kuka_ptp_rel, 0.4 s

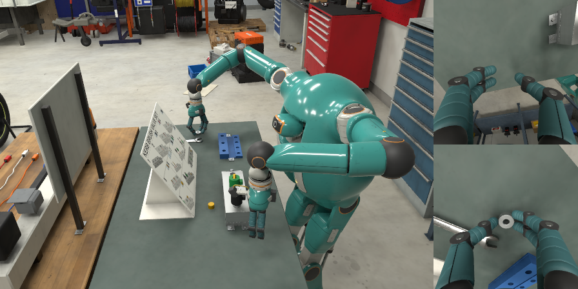R joints 51 100 -58 107 -83 69 0, 369 -476 19, 1 1 -100, -93 -37 -1, 23, tips 0 -22 145, 12 18 147, -12 19 147. L joints 91 91 -78 106 -77 85 -89, 426 375 134, 0 0 -100, -55 -83 0, 31, tips 0 24 145, 12 -24 147, -12 -24 146. Torso joints 478. Base. Camera 755 1065 830, -26 -83 -49, -95 32 -4

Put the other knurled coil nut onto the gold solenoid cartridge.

R: PTP_REL {A1 0.01, A2 -0.04, A3 -0.01, A4 -0.06, A5 0.00, A6 0.02, A7 -0.03}
R: GRIP(5.5)
R: SET_thumb({thumb_x 0.0, thumb_y 4.0, thumb_z -1.4})
R: SET_index({index_x 0.0, index_y -4.0, index_z -1.4})
R: SET_middle({middle_x 0.0, middle_y -3.3, middle_z -1.6})
L: PTP_REL {A1 0.01, A2 -0.05, A3 0.00, A4 -0.04, A5 -0.01, A6 0.02, A7 0.01}
L: GRIP(30.8)
